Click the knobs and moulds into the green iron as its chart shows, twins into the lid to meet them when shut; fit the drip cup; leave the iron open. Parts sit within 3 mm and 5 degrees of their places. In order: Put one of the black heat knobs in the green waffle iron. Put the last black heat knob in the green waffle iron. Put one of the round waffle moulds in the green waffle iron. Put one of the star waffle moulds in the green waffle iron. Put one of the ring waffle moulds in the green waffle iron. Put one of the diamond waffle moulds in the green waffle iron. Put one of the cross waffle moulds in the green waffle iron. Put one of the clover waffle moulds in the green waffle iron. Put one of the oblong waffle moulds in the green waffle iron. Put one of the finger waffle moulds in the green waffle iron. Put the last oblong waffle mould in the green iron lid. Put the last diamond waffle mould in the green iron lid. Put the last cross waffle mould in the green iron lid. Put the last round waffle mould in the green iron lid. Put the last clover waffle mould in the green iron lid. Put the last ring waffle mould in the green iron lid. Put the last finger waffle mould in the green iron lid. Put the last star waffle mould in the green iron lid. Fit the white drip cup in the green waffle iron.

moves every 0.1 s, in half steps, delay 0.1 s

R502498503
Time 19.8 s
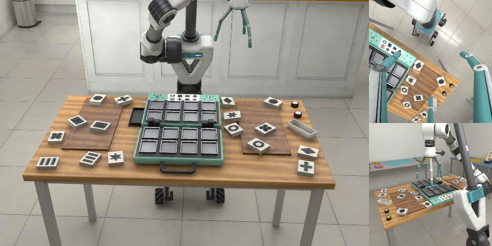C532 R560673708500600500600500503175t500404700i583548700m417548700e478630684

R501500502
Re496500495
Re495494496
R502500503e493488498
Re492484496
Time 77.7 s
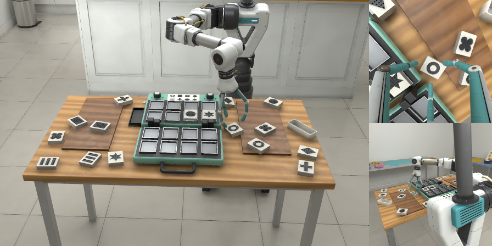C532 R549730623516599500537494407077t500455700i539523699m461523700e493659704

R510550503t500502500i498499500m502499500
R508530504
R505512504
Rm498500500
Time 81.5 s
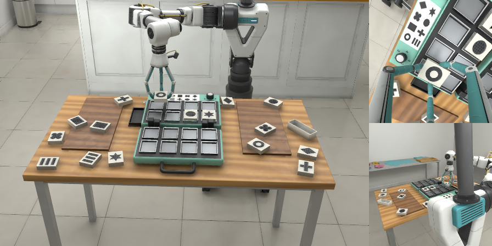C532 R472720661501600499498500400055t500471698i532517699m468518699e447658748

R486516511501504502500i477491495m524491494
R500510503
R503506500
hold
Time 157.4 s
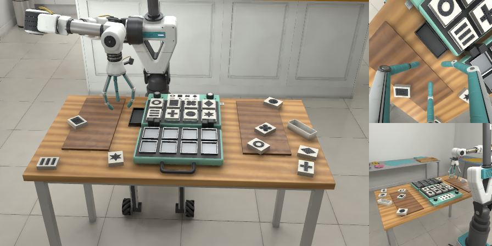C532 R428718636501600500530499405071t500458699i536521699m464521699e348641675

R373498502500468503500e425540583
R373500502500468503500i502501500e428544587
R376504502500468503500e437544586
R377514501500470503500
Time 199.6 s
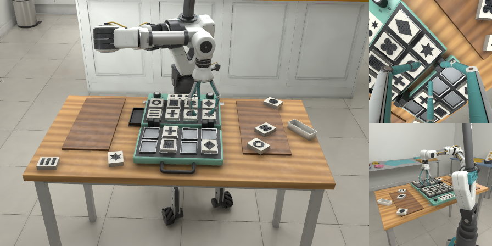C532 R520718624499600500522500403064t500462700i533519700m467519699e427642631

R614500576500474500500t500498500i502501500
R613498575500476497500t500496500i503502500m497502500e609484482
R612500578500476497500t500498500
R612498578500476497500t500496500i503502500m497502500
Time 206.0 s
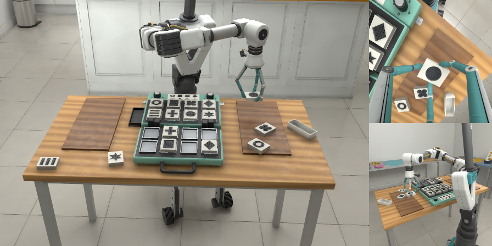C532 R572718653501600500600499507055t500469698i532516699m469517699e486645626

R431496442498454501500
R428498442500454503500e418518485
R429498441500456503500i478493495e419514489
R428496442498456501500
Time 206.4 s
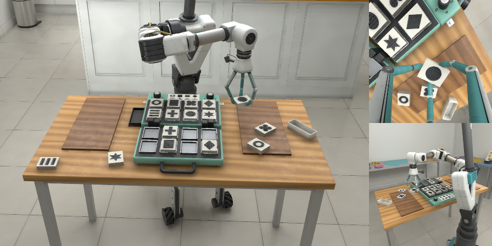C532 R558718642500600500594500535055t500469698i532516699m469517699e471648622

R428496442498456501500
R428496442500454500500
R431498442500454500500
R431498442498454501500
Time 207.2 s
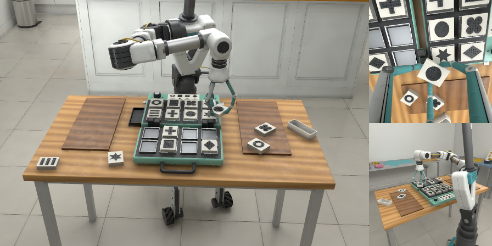C532 R532718620500600500560500580055t500469698i532516699m469517699e442655622

R428498442498454501500e434518515
R428498442498456501500e439520516
R429498441500456500500i477494495m522493495e445520517
R431502442500456500500e446518519
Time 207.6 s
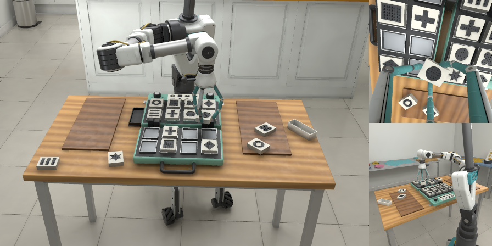C532 R519718609500600500535500594055t500469698i532516699m469517699e431658625

R433506445498456501500
R443512455498462501500m523493495
R457516467498470501500
R477518483498482501500
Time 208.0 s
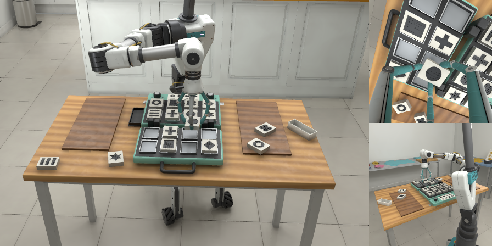C532 R507720599500600500510500599055t500470698i532517699m468517699e422661628

R492514493
R500510500m523494495
hold
R501502504
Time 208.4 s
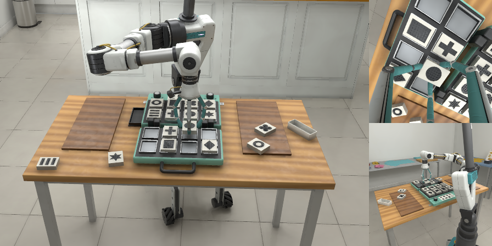C532 R505723597500600500505500600055t500470698i532517699m469518699e420664629

R502500503
hold
hold
hold
R500496503
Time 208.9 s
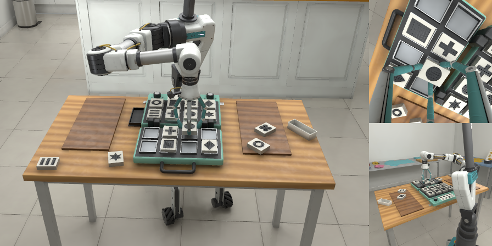C532 R505724597500600500505500600055t500470698i532517699m469518699e420664629

hold
R501502504502500499500m524493495
R503514508503502498500
R503522508
R502522506502502499500
R501514504i476493494m524493494
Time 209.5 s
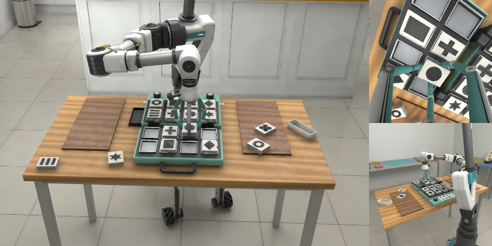C532 R505727598501600501505499600055t500470698i532517699m469518699e419665629

R501508504
R501504504t500503500i488496498m512496498
Rt500499500i500500501m500500501
Ri501501500m499501500
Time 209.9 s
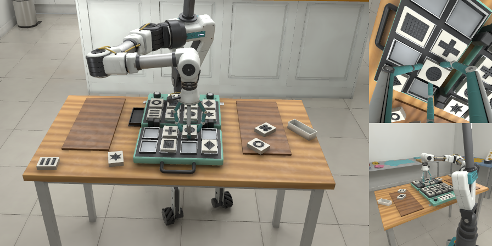C532 R505729598501600501506499600056t500470698i532517699m468518699e419667629

R501498502t500499500i502501500m499501500
Rt500498500i502502500m499501499
Rt500497500i503502500m499501500
Rt500492500i504503500m497503500
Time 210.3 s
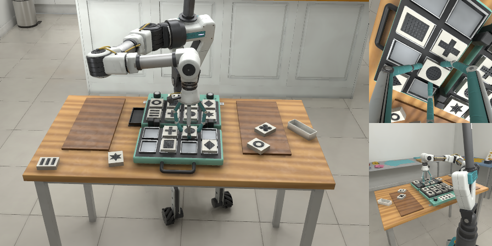C532 R505729598501600501506498600060t500468698i534518699m466519699e419667629

Rt500493501i503502500
Rt500494501i500501500m499501500
hold
R500492503
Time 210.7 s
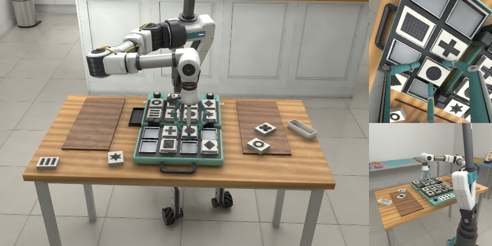C532 R505729598501600501506499600071t500459699i537521699m463521699e419667629

R500484503
R501476504t500502500i497498500m503498500
R503472508t500507499i491495499m509495499
R503478510498500501500t500504500i497498500m503498500
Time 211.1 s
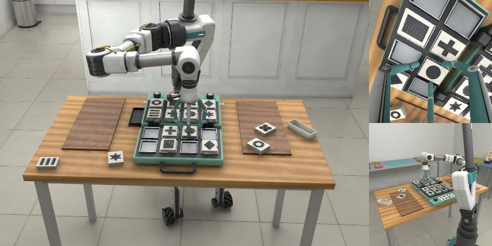C532 R505727598501600501506499600067t500460699i535520699m465520699e419666629

R504486515t500504501i496498501m504498501
R502494516498500501500t500504501i497498501m503498501
R503498513498500501500
R502506509t500501500i499499500e498496501
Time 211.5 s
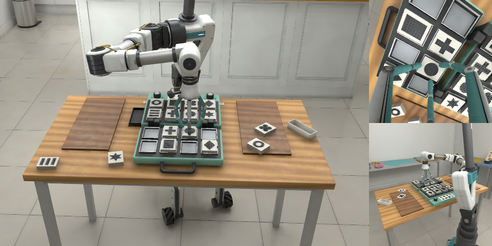C532 R505725600500600500506499600053t500466700i529516700m471517700e419665629

R502516506t500507498i492496498m508495498e494504502
R501524504t500503500i498499500m502499500e496510501
R500532503t500506499i493496499m507496499
R500534503t500498501i501501501m498502501
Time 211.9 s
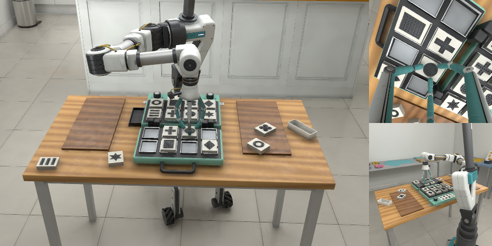C532 R505726601500600500506500600044t500472699i525514698m476514699e419665629

R501538502
R501522502t500495501i504503502m495504502
R500500503t500494501i504504503m494504502
R500488503t500493501i505504503m493504502
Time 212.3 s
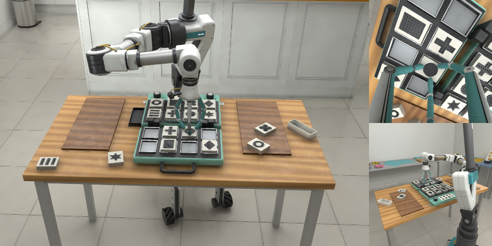C532 R505727601500600499506501600044t500472699i525514698m476514698e419665629

R500486503t500493502i506505503m492505503
Rt500498501
Rt500502500i500500499m501499500
Ri498498499m504498499
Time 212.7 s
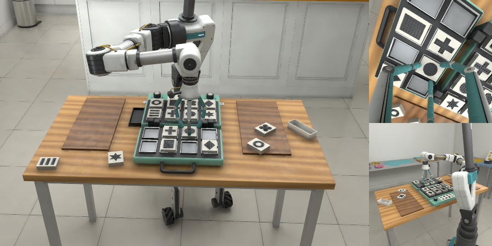C532 R505725601500600500506500600059t500465700i531518701m468519701e419665629

Rt500502499
Rm502499499
hold
R502498503
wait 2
R506482505
R518468507500504500500t500498500i502501500m497501500
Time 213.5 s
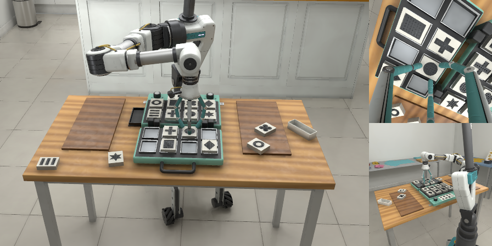C532 R505725601500600500506500600053t500467699i529517700m472516699e419665629

R545462513498512501500
R575466518498522501500t500497500e565476476
R601474523500530500500t500496500i503502500m497502500e584474471
R613482526500534500500t500497500e592476472
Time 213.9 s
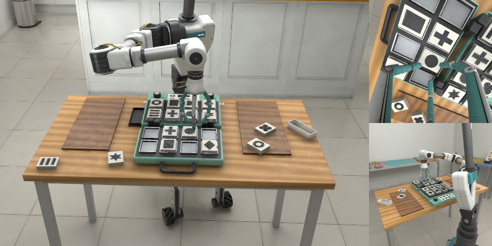C532 R512720602500600500512500599057t500465699i530517700m470517699e425662627

R617490528500536500500t500496500i504502500m496503500
R619494527500536500500i502501500m498502500
R620498529499536498500t500495500i505503500m495503500
R620498529499536498500t500498500i502502500m498501500
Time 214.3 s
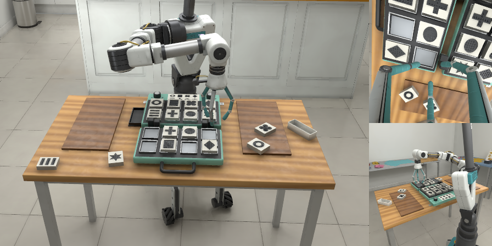C532 R533718607499600500534500594066t500460699i534519700m466520699e444657622

R620498529499536498500t500495500i505503500m495502500e609492495
R620498529502536499500e607488501
R619502527499536498500e606490507
R617506528499536498500i501500500e610496512
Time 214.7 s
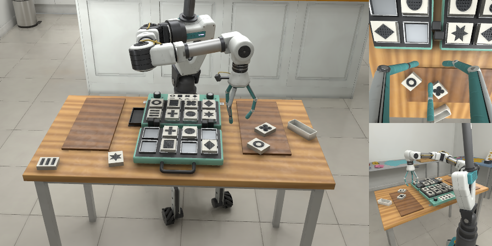C532 R555718611499600500554500584077t500455699i539523700m461522699e464655620

R615512528499534498500e608504516
R608522526499534498500e600510519
R584534521499528498500e578518516
R558540513499522498500e551522511
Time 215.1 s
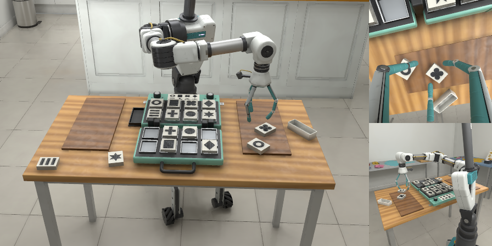C532 R575720616499600500571500570078t500455699i539523700m461522699e484655623

R529534508499514498500
R511526504
R502514503
R500508503
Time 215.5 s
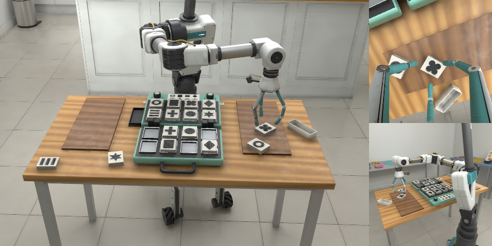C532 R583727617500600500579501562078t500455699i539523700m461522699e491658625

hold
hold
hold
R501518502
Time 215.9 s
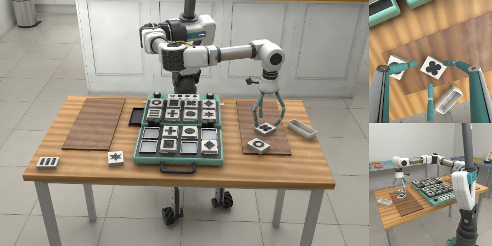C532 R583728617500600499578500562078t500455699i539523700m461522699e491659624

R500540503t500503500i498499500m502499500
R498552501t500504500i494497499m506497500
R498548501500500500500t500502500i498499500m502499500
R501530502
